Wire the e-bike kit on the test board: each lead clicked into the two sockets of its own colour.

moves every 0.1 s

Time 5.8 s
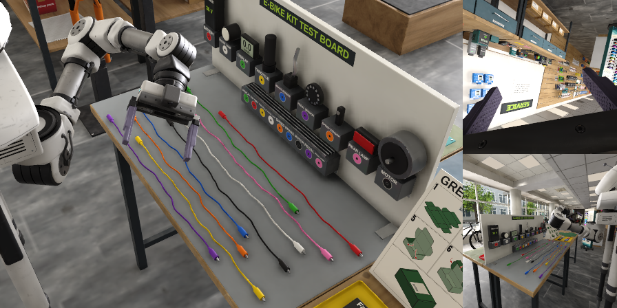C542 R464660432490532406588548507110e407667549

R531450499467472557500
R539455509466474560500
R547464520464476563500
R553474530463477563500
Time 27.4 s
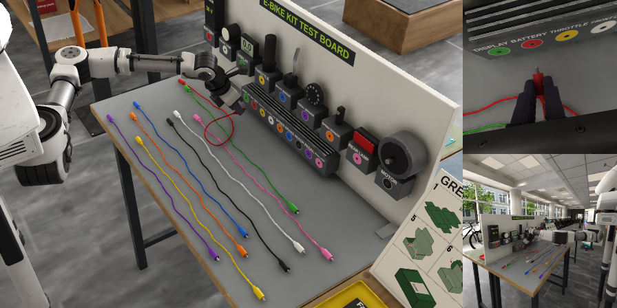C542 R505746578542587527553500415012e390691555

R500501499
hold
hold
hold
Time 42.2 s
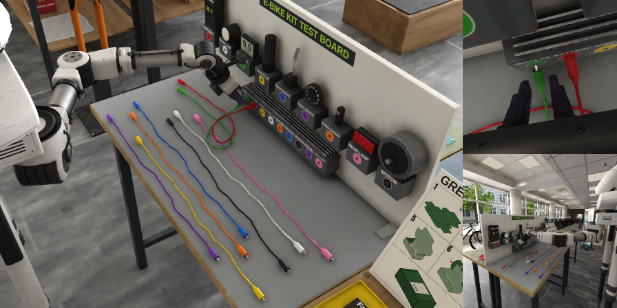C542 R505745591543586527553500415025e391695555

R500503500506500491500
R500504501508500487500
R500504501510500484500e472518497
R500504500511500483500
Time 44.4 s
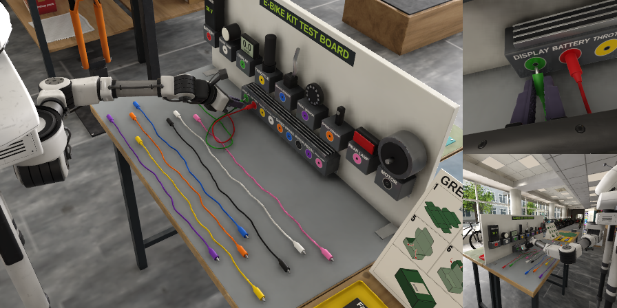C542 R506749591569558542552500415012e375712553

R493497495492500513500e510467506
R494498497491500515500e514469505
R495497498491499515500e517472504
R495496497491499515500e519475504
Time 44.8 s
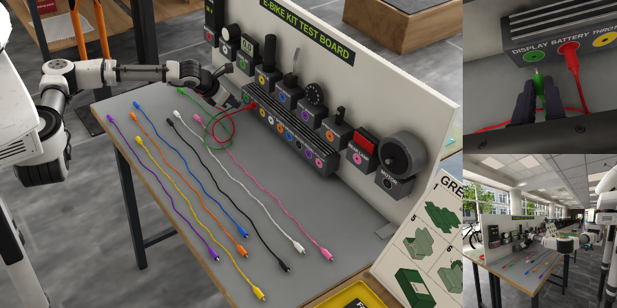C542 R503748590556575535553501415012e380699555

R495496496491499514500
R496497497492500512500
R497497498494500509500
R498498499496500506500
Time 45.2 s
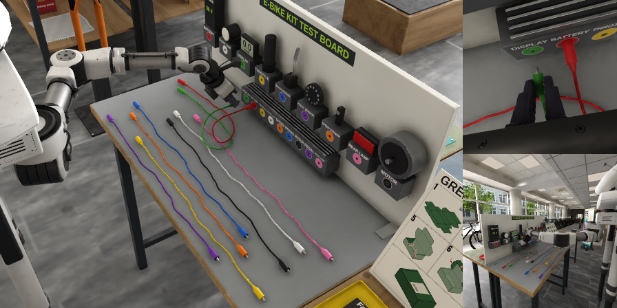C542 R501746588543586527553500415012e387693555

hold
hold
R500500500
hold
hold
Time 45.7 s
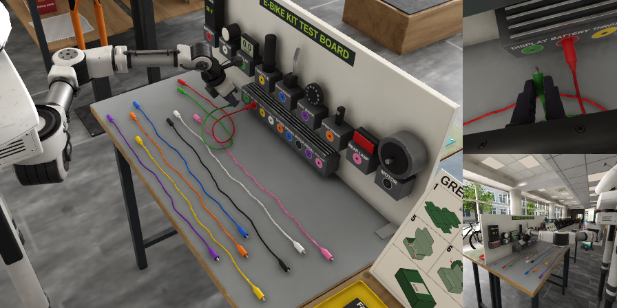C542 R501746588540588526553500415012e388693555

R504499503499500502500
R508498505498500504500
R512498507498501504500
R512499507e517496499
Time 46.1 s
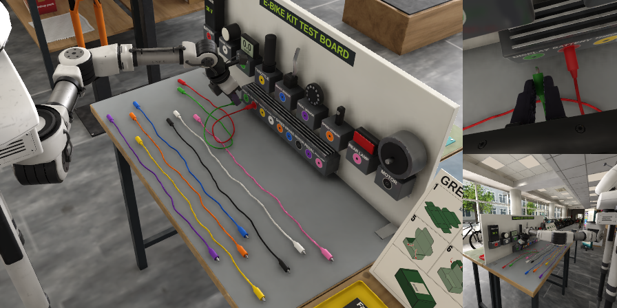C542 R504746590537590523553500415012e394692555

R510499507
R508499506
R508500505
R508501505501500498500
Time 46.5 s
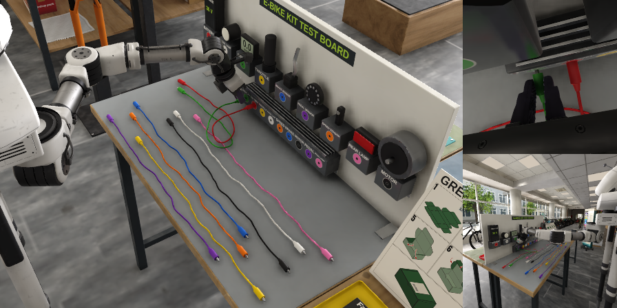C542 R507745592536590523552500415012e398692555

R509501505
R508501505
R508501505502500498500
R507501505502500497500
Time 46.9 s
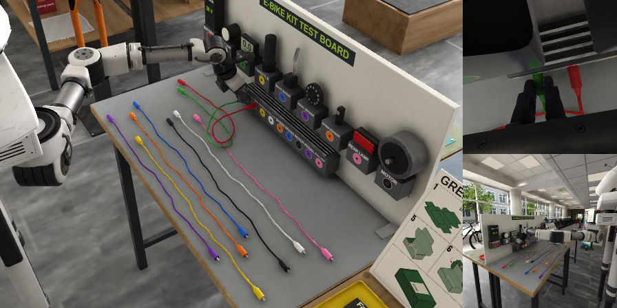C542 R508745592536590523553500415012e400692555

R505501503502500498500
R502501501501500498500
R500500500501500499500
R499500499500500500500
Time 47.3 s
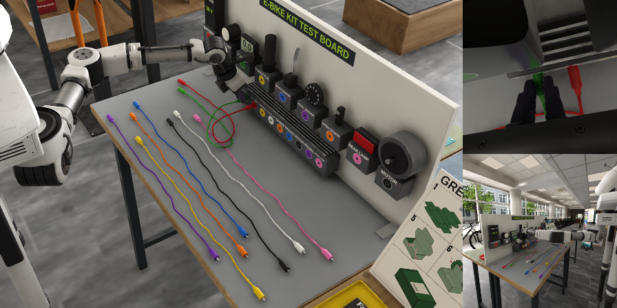C542 R508745592537590523553500415012e399692555

hold
hold
R499500499499500500512
hold
hold
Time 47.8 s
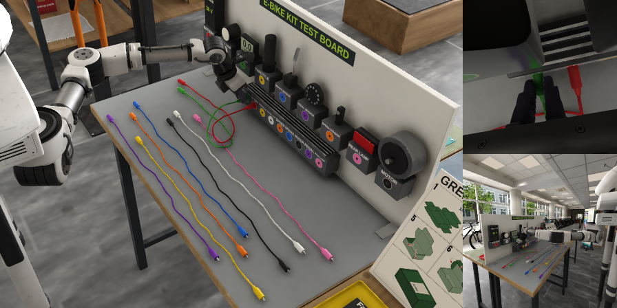C542 R508745592537590523553500415012e399692555

R499500499500500500500
hold
hold
hold
R498496499500498500500
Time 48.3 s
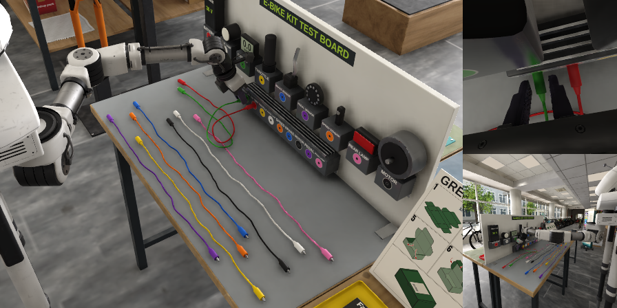C542 R508745592537590523553500415024e399692555

R496491498500495500500
R492483497501489500500
R489479496501485499500e492480499
R488480496501482499500e492478498
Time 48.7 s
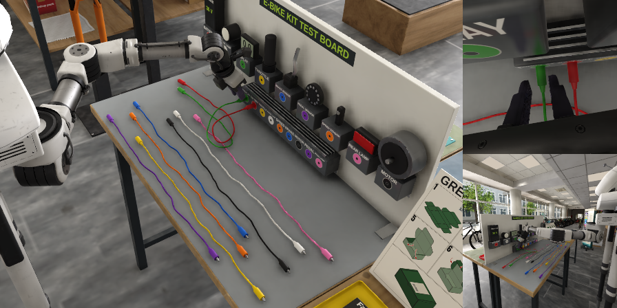C542 R506741591534590527561501421024e396688555

R487486496500481500500
R487493497500480500500
R488496498501480500500
R488498497501481499500
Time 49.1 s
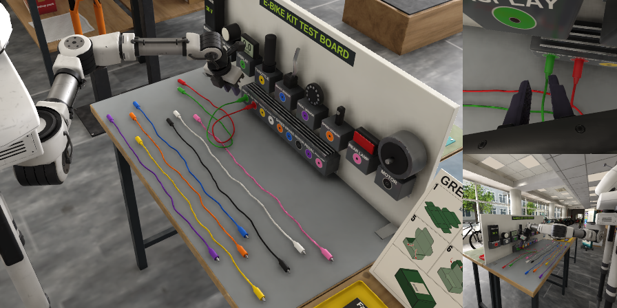C542 R500736590525589537582500443024e395682554

R488498497501481500500e501489498
R487499498501480500500
R488500497501480500500
R487501497501480500500
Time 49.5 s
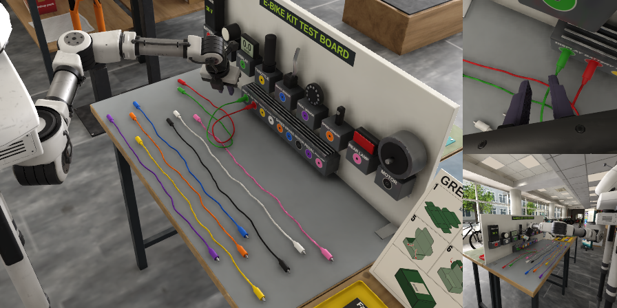C542 R495735589515588544594500467024e396679553

R487501497501480500500
R488501496500481500500
R488502496500481500500e507496499
R488503496501480500500e508496499
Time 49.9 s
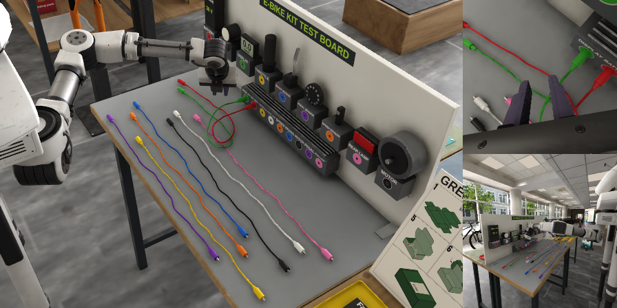C542 R490735587503588547600500494024e398678553

R487504496501480500500e508497499
R488504496501481500500e508499499
R487505496501481501500e507500499
R485508494501480501500e506503500
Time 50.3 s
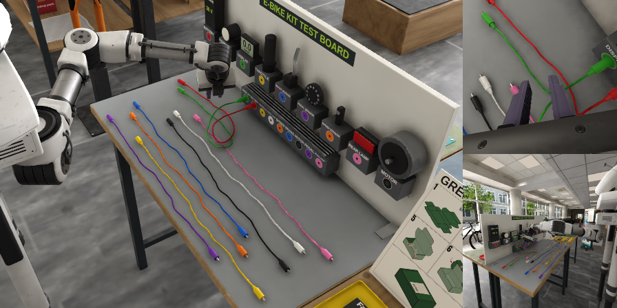C542 R485737586491587548598500518024e401677553

R481512493501480500500e502505501
R477518492501482500500e496507502
R474522491500484500500e492510503
R478520492500488501500e492508502
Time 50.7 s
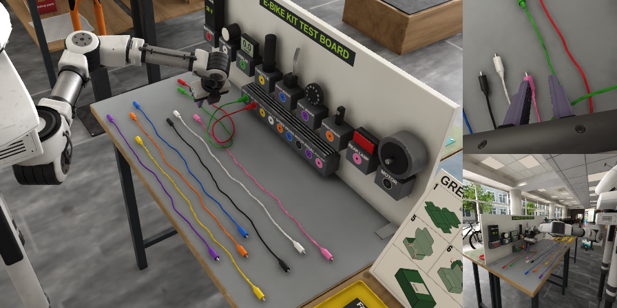C542 R477743583479587545590499543024e399680553

R485515494500492500500
R493508497
R498502499500499500500
R500500499
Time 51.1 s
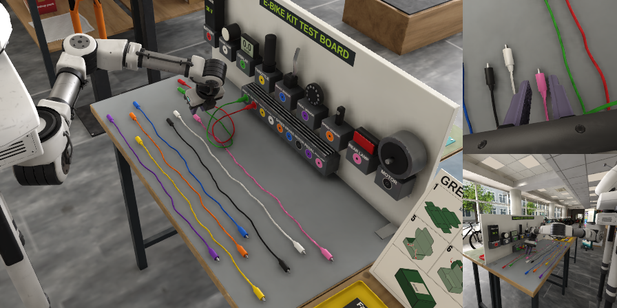C542 R472748581474587543585499552024e397681554

hold
R500500500
R500502501
R499507501500499500500
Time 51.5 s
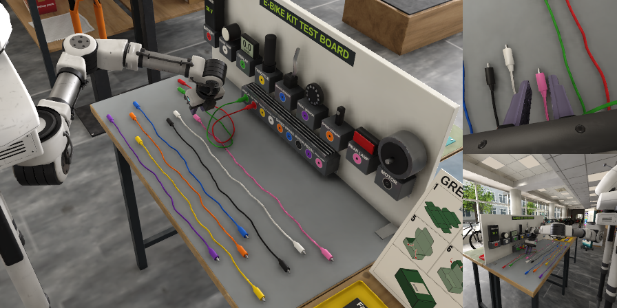C542 R472748581474586543586500552024e398681554

R499513501
R499518501
R499518501
R499515501
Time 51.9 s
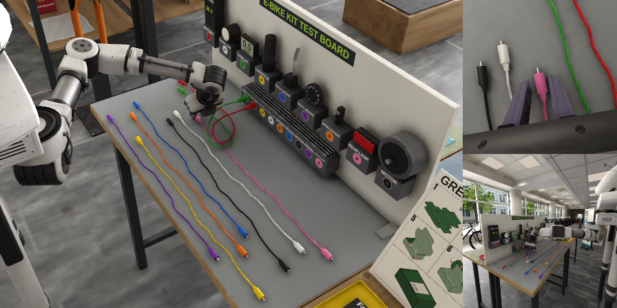C542 R471754582474586543585500553024e398685554

R500509500
hold
hold
R500500500500500500475
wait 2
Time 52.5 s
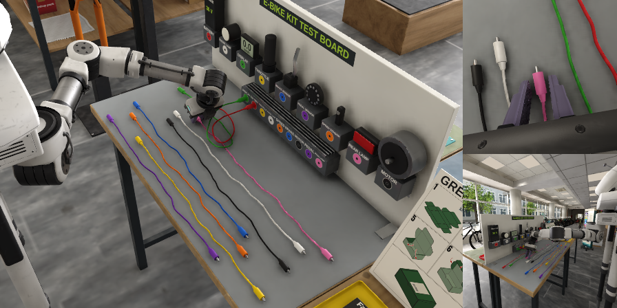C542 R471756582474586543585500553025e398687555

hold
hold
hold
R500499500
